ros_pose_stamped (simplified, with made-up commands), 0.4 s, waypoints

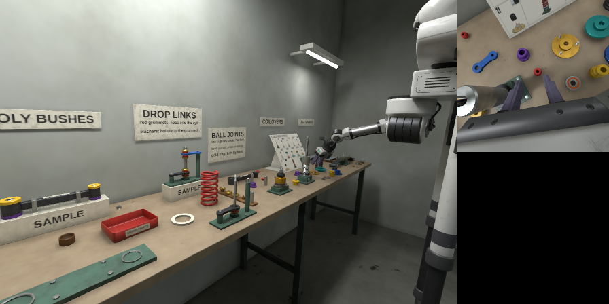R 686 -396 855, 55 -21 -81, -36 -93 0, 42. Base. Camera 192 983 1119, 67 -73 -15, -74 -68 2
pose: {position: {x: 0.6856, y: -0.3961, z: 0.8554}, orientation: {x: 0.935, y: -0.171, z: 0.306, w: 0.057}}
gripper: {position: 0.0420}
base: {forward: 0.0000, left: 0.0000, turn_left: 0.000}

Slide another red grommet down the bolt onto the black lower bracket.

pose: {position: {x: 0.7265, y: -0.4213, z: 0.8204}, orientation: {x: 0.939, y: -0.059, z: 0.338, w: 0.020}}
base: {forward: 0.0000, left: 0.0001, turn_left: 0.000}
